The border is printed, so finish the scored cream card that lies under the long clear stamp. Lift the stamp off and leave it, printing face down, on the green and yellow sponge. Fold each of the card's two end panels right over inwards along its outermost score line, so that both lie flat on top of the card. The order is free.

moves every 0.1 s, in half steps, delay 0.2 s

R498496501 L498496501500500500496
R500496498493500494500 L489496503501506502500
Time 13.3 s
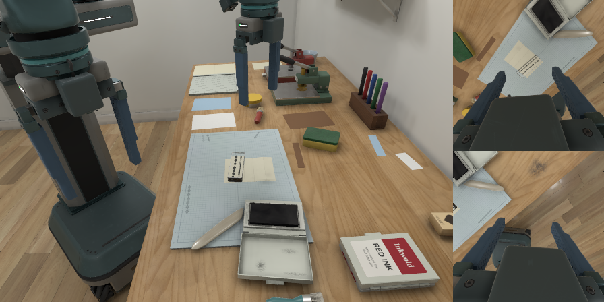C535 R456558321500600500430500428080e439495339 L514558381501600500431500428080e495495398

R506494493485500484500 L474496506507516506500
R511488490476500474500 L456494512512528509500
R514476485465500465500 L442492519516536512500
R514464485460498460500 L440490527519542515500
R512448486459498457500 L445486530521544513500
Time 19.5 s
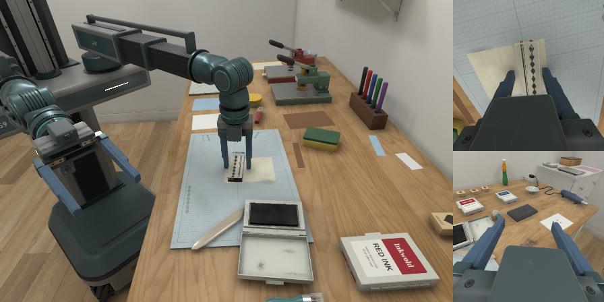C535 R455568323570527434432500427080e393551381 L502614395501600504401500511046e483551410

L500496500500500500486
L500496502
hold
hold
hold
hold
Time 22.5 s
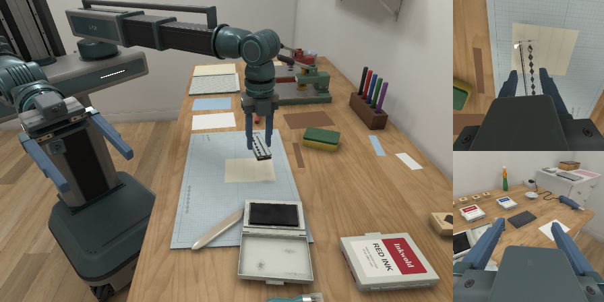C535 R455556323570527434432500427080e393539381 L518602401500600500402500478036e496539416

L556496526500466500500
L557496526500466500500
L557496528500466500500
L557496526500466500500
L557496526500466500500
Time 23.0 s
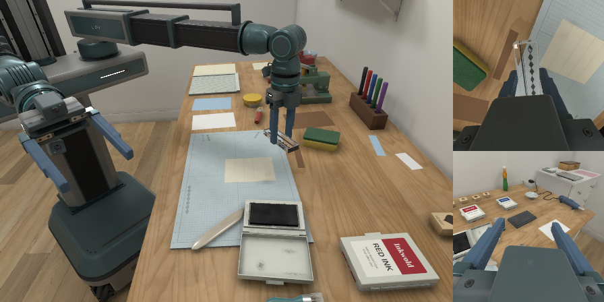C535 R455556323570527434432500427080e393539381 L533602408500600500414500450036e510539421

L556496526500468500500
L557496528500468498500
L557496526500468498500
L557496526500466500500
L556496526500468500500
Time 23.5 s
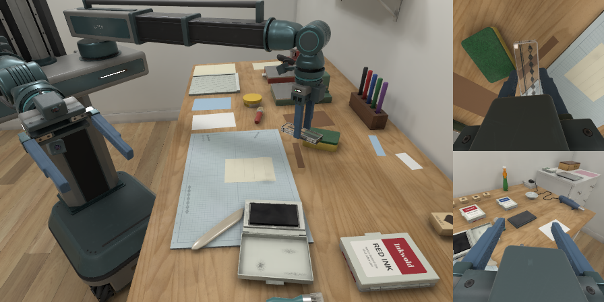C535 R455556323570527434432500427080e393539381 L548602415500600500433500426036e524539426

L556496526500468500500
L548496522500474500500
L533496516500480500500
L516496510
L505496503500496498500
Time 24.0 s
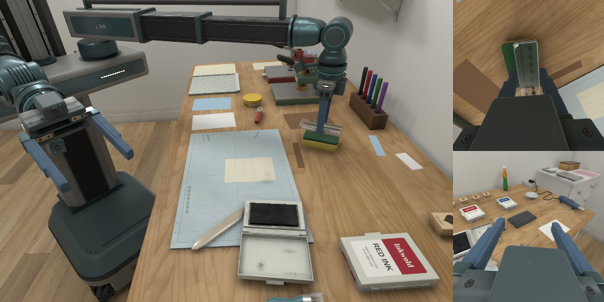C535 R455556323570527434432500427080e393539381 L562602421499600500455500411036e538539431

hold
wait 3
R498498501
R498500501 L498500501
R498502501 L498502501
R498504500 L498504500
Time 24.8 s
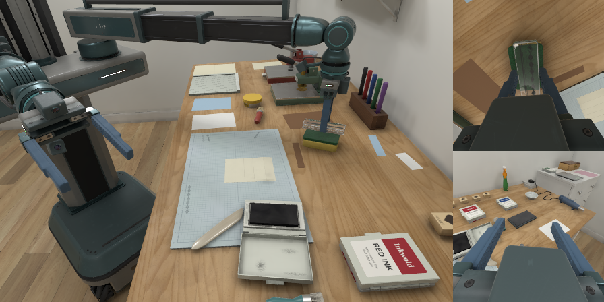C535 R455556323570527434432500427080e393539381 L564602422500600500458500409036e540539432

R498504500 L498504500
R498506500 L498504500
R498506501 L500504502
R498506501 L500506502
R498506501 L498506501
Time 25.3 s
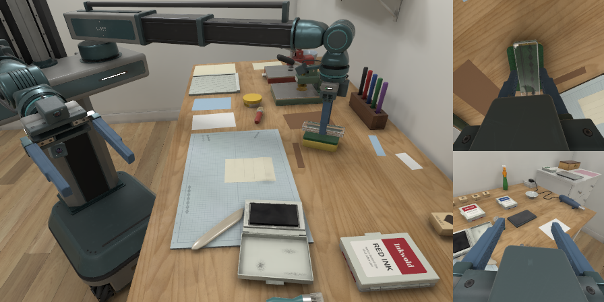C535 R455558323570527434432500427080e393541381 L564604422500600500457500409036e540541432

R500506502 L498506500
R500506502 L498504500
R498506500 L498504500
R498506500 L498504501
R498496501e500498500 L498494500e500498500
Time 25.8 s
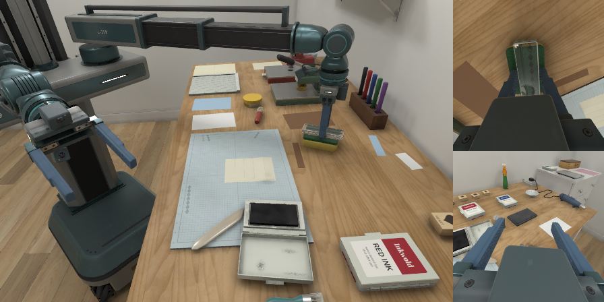C535 R455561323570527434432500427080e393544381 L564607422500600500457500409036e540544432

R500492502 L500492500
hold
hold
hold
L498496501500500500520
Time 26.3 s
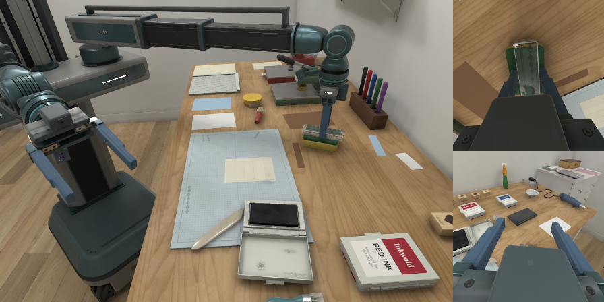C535 R455561323570527434432500427080e393544381 L564607422500600500457500409036e540544432

hold
hold
hold
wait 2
L500496500499500498500
L500494500493500486500
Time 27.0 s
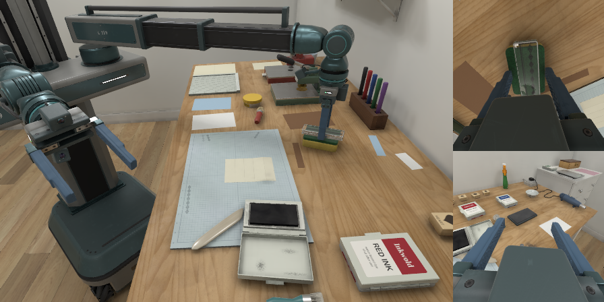C535 R455561323570527434432500427080e393544381 L564607422500600500457500409056e540544432

L498492501488500474500
L496486501485500468500
L498482501484500465500
L498476500484500465500
L496472499483502467500
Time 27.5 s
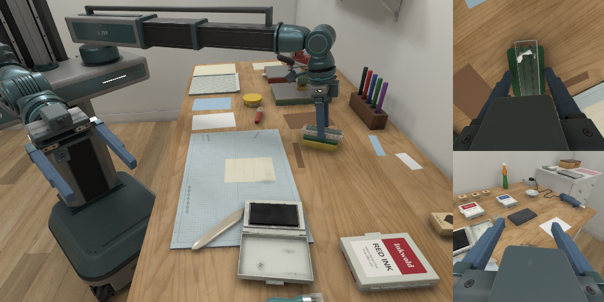C535 R455561323570527434432500427080e393544381 L564606422518598492457500410056e531544437

L490478489489512477500
L484486480495522488500
L478490470498530493500
L473490467496532493491
L469490466496532493500
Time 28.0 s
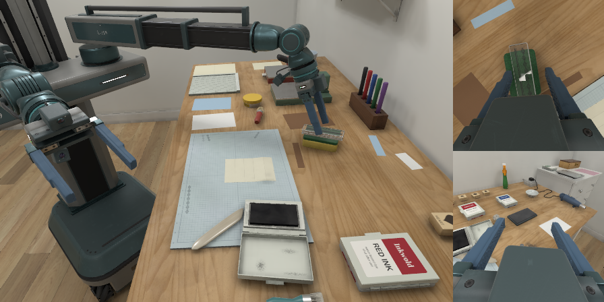C535 R455561323570527434432500427080e393544381 L562601419535591479448501415056e517544443

L467490467495534495500
L463490466495534495500
L461488466495534495500
L459488465495534495500
L457488467495534495500
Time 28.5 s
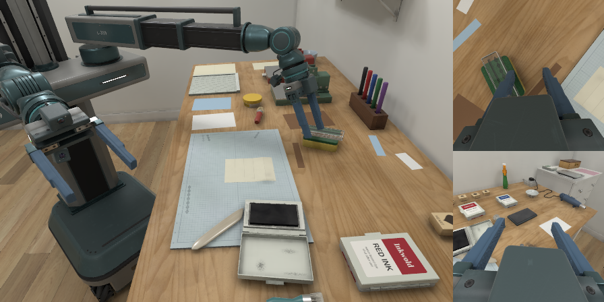C535 R455561323570527434432500427080e393544381 L553600410532588466425501434047e511544442

L454488468495534495500
L450488467493534496500
L450488469493534496500
L447488471493534496500
L443488474493534496500
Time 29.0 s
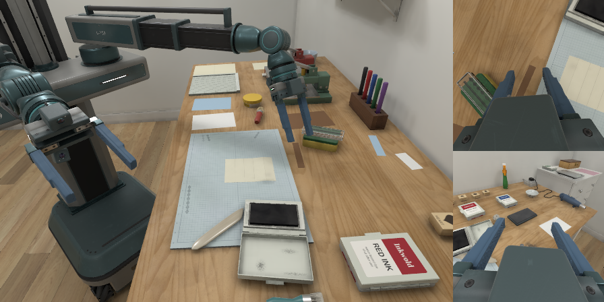C535 R455561323570527434432500427080e393544381 L542598401523585453409502459047e505544442

L441488473492534498500
L440488475492534498500
L441488480494532499500
L450490486494528499500
L462490489496522499500
